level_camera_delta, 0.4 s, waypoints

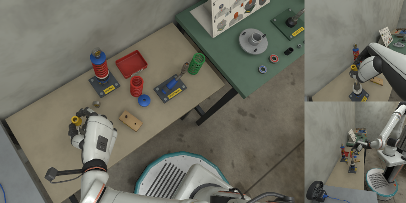R -177 785 192, -56 71 44, 45 -18 87, 11, tips 21 44 176, 22 88 178, 10 64 89, -14 61 79, -31 59 72. Camera 1092, 8 94 32, 100 -9 0

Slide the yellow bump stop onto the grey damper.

R501548500498500501489t501514496i502486496m500500500r500500500l501499500
